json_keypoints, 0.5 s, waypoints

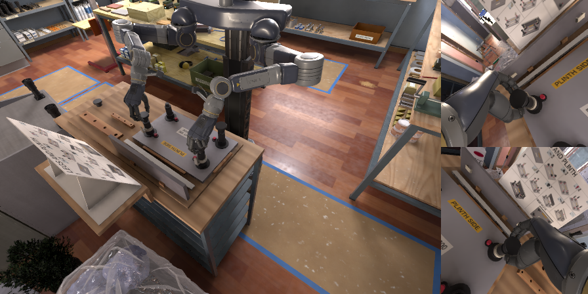R 524 -171 1002, 0 0 -100, 99 14 0, 41, tips 16 17 124, 24 73 126, 7 74 125, -10 41 57, -21 41 52. L 570 159 1003, 0 0 -100, -97 23 0, 41, tips 15 -16 124, 24 -73 125, 6 -71 125, -10 -40 58, -21 -41 52. Base. Camera 1001 509 1605, -57 -34 -75, -48 88 -4
{"right": {"points": [523.7, -171.7, 1122.0, 493.3, -175.6, 1002.1, 553.7, -167.1, 1002.0], "thumb": [15.9, 17.4, 124.4], "index": [24.1, 72.6, 125.6], "middle": [6.7, 74.2, 125.4], "ring": [-9.5, 41.5, 57.2], "little": [-21.4, 40.9, 52.4]}, "left": {"points": [569.6, 159.3, 1123.1, 540.1, 166.4, 1003.1, 599.2, 152.3, 1003.1], "thumb": [15.4, -16.1, 124.3], "index": [24.1, -73.1, 125.4], "middle": [6.3, -70.6, 124.9], "ring": [-9.8, -40.3, 57.6], "little": [-21.3, -40.6, 52.3]}, "base": [0.0, 0.0, 0.000]}

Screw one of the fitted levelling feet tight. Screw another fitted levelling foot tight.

{"right": {"points": [525.0, -173.6, 1121.2, 507.8, -157.7, 1001.3, 542.1, -188.5, 1001.2], "thumb": [16.1, 31.8, 122.2], "index": [23.0, 64.5, 124.5], "middle": [6.1, 65.8, 123.5], "ring": [-10.5, 42.4, 56.4], "little": [-21.4, 41.8, 50.5]}, "left": {"points": [570.2, 158.3, 1122.6, 558.5, 178.6, 1002.6, 581.9, 138.7, 1002.5], "thumb": [15.4, -26.1, 123.3], "index": [23.1, -65.2, 124.4], "middle": [6.3, -66.7, 123.9], "ring": [-10.0, -42.1, 56.2], "little": [-21.0, -41.0, 51.2]}, "base": [0.1, 0.0, 0.000]}
